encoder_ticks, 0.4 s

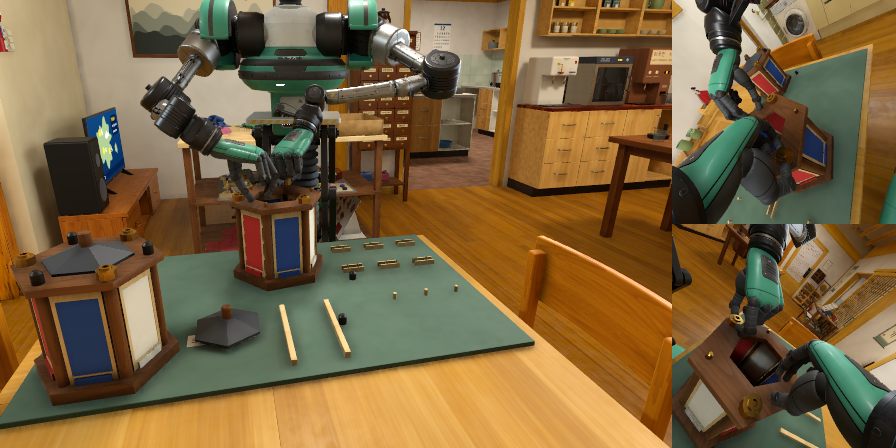R joints 50 22 -45 63 95 -81 -80, 501 -45 215, -5 24 -97, -20 95 25, 20, tips 15 27 125, 24 62 125, 6 62 125, -10 40 66, -21 39 60. L joints 65 41 -95 122 29 -61 61, 369 1 196, 1 0 -100, -83 56 -1, 11, tips 17 -29 107, 17 -65 108, 6 -45 62, -10 -43 56, -22 -42 51. Torso joints 370. Base. Camera 1404 95 468, -94 2 -34, 2 100 0
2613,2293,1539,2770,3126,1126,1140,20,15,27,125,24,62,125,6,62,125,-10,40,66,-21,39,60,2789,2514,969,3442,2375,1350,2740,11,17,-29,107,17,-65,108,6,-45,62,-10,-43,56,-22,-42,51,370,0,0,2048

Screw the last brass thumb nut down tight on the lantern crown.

2610,2289,1538,2754,3124,1128,1128,24,13,22,126,24,62,126,6,62,125,-10,41,66,-21,39,60,2872,2541,913,3392,2580,1547,2424,0,19,-39,103,19,-54,102,6,-45,62,-10,-43,56,-21,-41,51,370,0,0,2048
